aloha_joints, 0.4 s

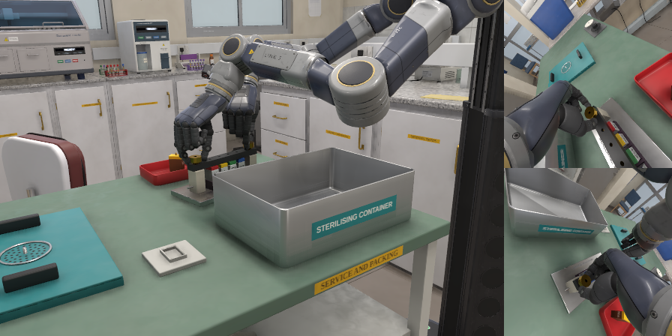R joints 14 59 -70 73 72 -65 -31, 504 67 96, 0 0 -100, 18 98 0, 12, tips 15 27 125, 15 64 126, 6 44 73, -10 40 65, -21 40 59. L joints 25 58 -69 75 17 -88 73, 615 180 96, 0 0 -100, -82 -57 0, 13, tips 15 -27 124, 15 -65 126, 6 -44 74, -10 -40 65, -21 -39 59. Torso joints 673. Base. Camera 464 1079 347, 3 -95 -30, -100 -2 -3
[0.444, 1.005, -1.212, 1.317, 0.303, -1.541, 1.280, 0.13, 0.015, -0.027, 0.124, 0.015, -0.065, 0.126, 0.006, -0.044, 0.074, -0.010, -0.040, 0.065, -0.021, -0.039, 0.059, 0.242, 1.032, -1.224, 1.280, 1.265, -1.135, -0.539, 0.13, 0.015, 0.027, 0.125, 0.015, 0.064, 0.126, 0.006, 0.044, 0.073, -0.010, 0.040, 0.065, -0.021, 0.040, 0.059, 0.673, 0.000, 0.000, 0.000]

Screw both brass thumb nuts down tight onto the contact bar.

[0.518, 0.993, -1.236, 1.369, 0.352, -1.438, 1.115, 0.00, 0.016, -0.040, 0.121, 0.017, -0.050, 0.122, 0.006, -0.044, 0.069, -0.010, -0.040, 0.060, -0.020, -0.040, 0.055, 0.274, 1.013, -1.266, 1.366, 1.127, -1.082, -0.284, 0.00, 0.016, 0.035, 0.122, 0.016, 0.056, 0.124, 0.006, 0.044, 0.069, -0.010, 0.040, 0.061, -0.020, 0.041, 0.055, 0.674, 0.000, 0.000, 0.000]
